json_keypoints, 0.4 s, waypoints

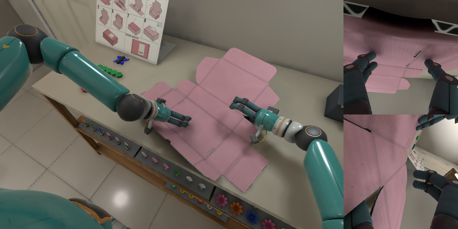R 644 -141 812, 28 92 -26, -36 35 86, 47, tips 0 -32 130, 12 31 131, -12 31 130. L 542 47 782, 63 -19 -75, 22 97 -6, 105, tips 0 62 146, 12 -61 147, -12 -60 146. Base. Camera 206 -155 1320, 49 31 -81, 48 -87 -4
{"right": {"points": [610.3, -251.5, 842.9, 655.8, -152.4, 782.9, 631.7, -128.9, 840.3], "thumb": [0.0, -32.3, 129.5], "index": [11.5, 31.4, 130.5], "middle": [-11.5, 31.3, 130.3]}, "left": {"points": [466.8, 69.1, 872.3, 556.0, 107.9, 778.3, 528.8, -14.1, 785.5], "thumb": [0.0, 62.0, 146.1], "index": [11.5, -60.6, 147.1], "middle": [-11.5, -60.2, 146.4]}, "base": [0.0, 0.0, 0.000]}

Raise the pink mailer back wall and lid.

{"right": {"points": [605.3, -256.4, 847.4, 658.8, -160.9, 787.7, 635.2, -135.4, 845.9], "thumb": [0.0, -33.1, 129.4], "index": [11.5, 31.4, 130.3], "middle": [-11.5, 31.6, 130.4]}, "left": {"points": [467.9, 70.2, 861.2, 554.9, 107.9, 765.1, 528.5, -12.3, 773.3], "thumb": [0.0, 59.0, 146.1], "index": [11.5, -62.3, 146.6], "middle": [-11.5, -60.5, 146.4]}, "base": [-0.1, 0.0, 0.000]}
